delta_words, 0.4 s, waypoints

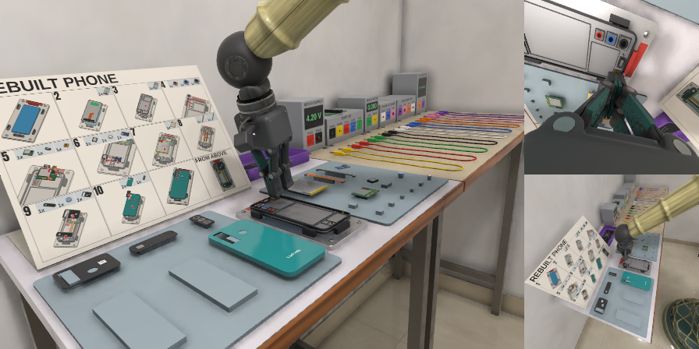R 17 217 643, 19 96 20, -72 0 70, 0. Camera 1140, -2 29 96, 100 7 0

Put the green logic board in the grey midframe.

R right 20 up 18 away 1 tipnear 1 ccw 7
